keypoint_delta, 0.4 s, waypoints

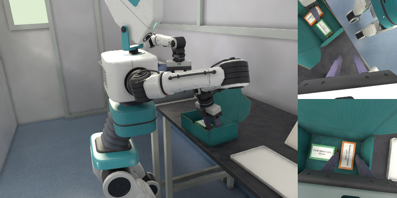R 285 554 1072, 28 95 13, 42 0 -91, 66. L 145 411 1319, 0 100 0, -100 0 8, 44. Base. Camera 575, -2 32 95, 100 5 0

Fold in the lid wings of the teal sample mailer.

R500442500500501500500501500 B500500500
